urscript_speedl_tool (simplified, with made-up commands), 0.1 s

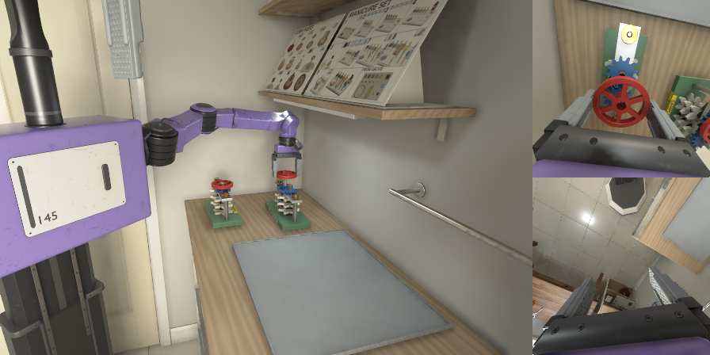R -148 -9 241, 0 100 0, 55 0 84, 94. L 85 379 1240, 0 100 -1, -96 -1 -27, 88. Base. Camera 572, 0 30 95, 100 -1 0

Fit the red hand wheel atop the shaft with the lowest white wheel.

right: speedl(in_tool([0.000, 0.000, 0.000, 0.00, 0.00, 0.00]), a=5)
right: rq_move(0)
left: speedl(in_tool([-0.018, 0.006, -0.002, 0.00, 0.00, 0.00]), a=5)
left: rq_move(43)
set_base([0.000, 0.000, 0.00])
